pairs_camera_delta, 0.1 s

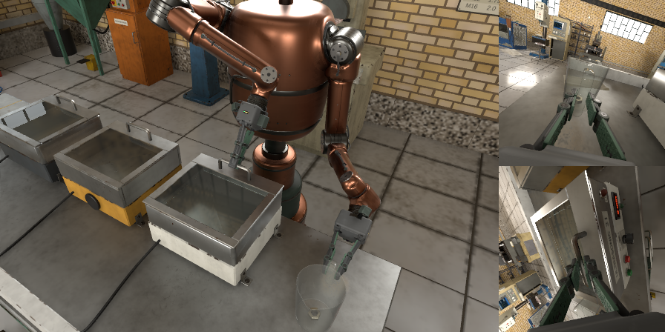R -43 -12 1049, -34 94 5, 40 10 91, 11. L 227 279 914, -52 65 -56, -85 -33 41, 23. Camera 1730, 0 -79 -62

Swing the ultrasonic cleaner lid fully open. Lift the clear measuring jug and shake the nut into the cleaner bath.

R: position x=-3 y=-12 z=-16 rotation rx=+1.0 ry=+0.6 rz=-0.8 grip=-11 | L: position x=+0 y=-1 z=-1 rotation rx=+0.0 ry=-0.1 rz=-0.1 grip=-23
